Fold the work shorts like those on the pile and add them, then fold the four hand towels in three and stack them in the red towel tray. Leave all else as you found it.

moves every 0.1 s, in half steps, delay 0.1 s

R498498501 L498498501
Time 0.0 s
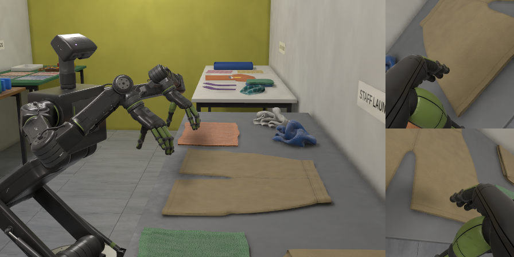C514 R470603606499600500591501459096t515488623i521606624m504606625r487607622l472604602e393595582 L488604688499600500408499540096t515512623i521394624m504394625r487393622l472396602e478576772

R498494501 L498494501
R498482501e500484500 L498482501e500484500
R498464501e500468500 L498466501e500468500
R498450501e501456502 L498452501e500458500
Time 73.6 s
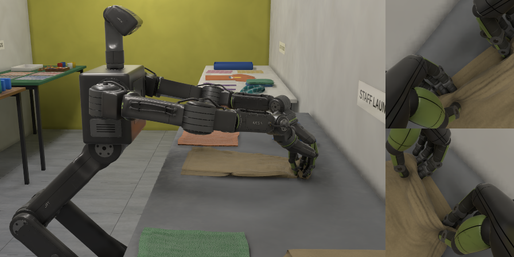C514 R591630621502599514595494530002t515535625i520551626m506553627r487549622l472548609e505568565 L599630650493600495411496545018t515467623i521437624m504432625r487436622l472434609e519579708

Lt500503501r500502500l500502500
Lt500503501
L498502501
L498504501r500501500l500501500
L497506500
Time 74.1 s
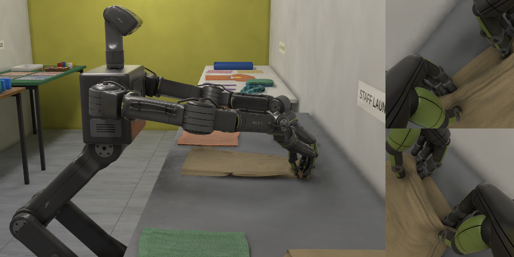C514 R591630621502599514595494530002t515535625i520551626m506553627r487549622l472548609e505568565 L599630650493600495411496545022t515472624i521436625m504432625r487438622l472436609e519579708

L497508500
L497508500
L497508500m500500501
R496510498
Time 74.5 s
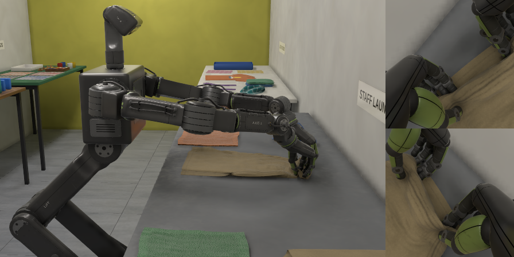C514 R591630621502599514595494530002t515535624i520551626m506553627r487549622l472548609e505568565 L599631650494600495411497545022t515472624i521436625m504433624r487439622l472437609e519580708

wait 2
L496510501t501494499i500503500m500501500
L494510502t502483495i500508498m500504499
L490508503t503472490i500514496m500507498r500501500
L491508505t503472489i499514495m500507498l500502500
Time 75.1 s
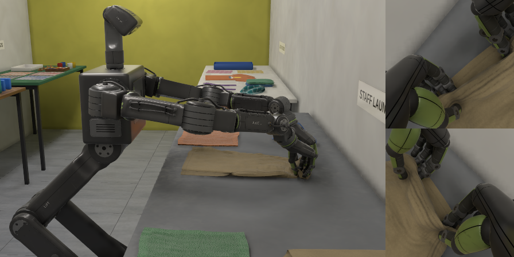C514 R591630621502599514595494530002t515535624i520551626m506553627r487549622l472548609e505568565 L599631650494600495411497545011t516465622i521441624m504436624r487439622l472437609e519580708

L493506504i499511496m500507499r500502500
L493506504t502481491i499513495r500503500l500503500
L491508505t503481491i500514495m500505499r500503500l500503500
L491508505t503480491i500515495m500505499r500503500l500503500
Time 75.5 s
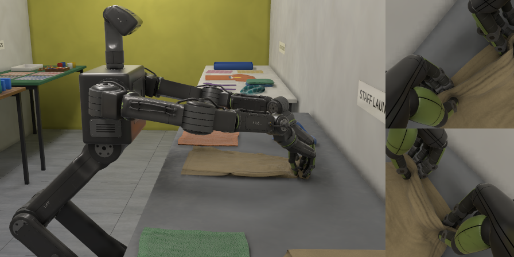C514 R591630621502599514595494530002t515535625i520551626m506553627r487549622l472548609e505568565 L598631650494600494411497545001t516457621i521441624m504441623r487442622l472440609e519580710

L491508505i499516495r500503500
L490510503m500505498l501502500
L490510503t503479490i499518493m500506498r500503500l501502500
L490510506503500503500l500502500
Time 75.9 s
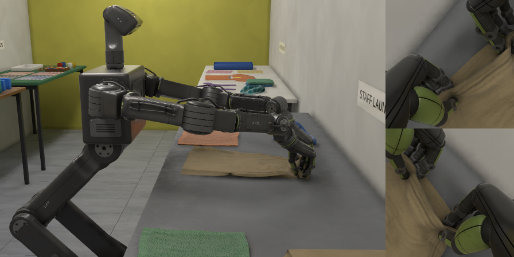C514 R591630621502599514595494530002t515535624i520551626m506553627r487549622l472548609e505568565 L597631650494600494411498545000t515457621i520441625m504443623r487445622l473443609e518581712

L490510506i500519493l500502500
L490510506t503478489m501505498r500501500
L491510505m501505498l500501500
L490510503m501505498r500501500l500501500
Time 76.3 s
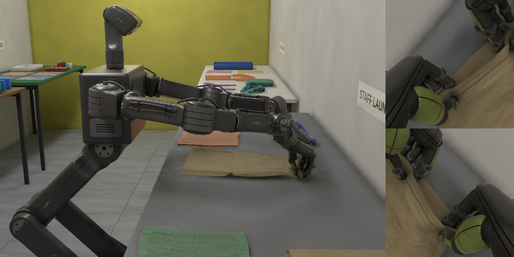C514 R591630621502599514595494530002t515535625i520551626m506553627r487549622l472548609e505568565 L596631651494600494411497545000t517456621i524441626m504444623r487446622l472445609e518581714

L490510503i496519492m500506498
Lt502478489r500501500l500501500
Li496520492
Lr500501500l500501500
hold
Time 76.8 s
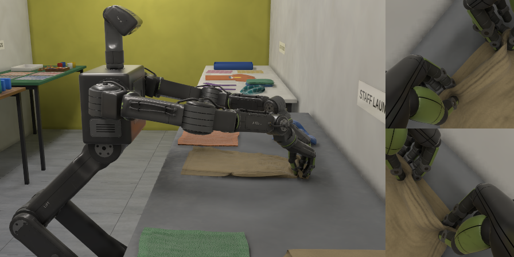C514 R591630621502599514595494530002t515535625i520551626m506553627r487549622l472548609e505568565 L595631651494600494411497545000t517456622i523441626m504444624r487448622l472446609e518581714

Lt502477489m501506498r500501500
hold
L495510504i496521492l500501500
Lr500501499
Lt503477488m500507497
Li502522491r500501500
Lt504476488
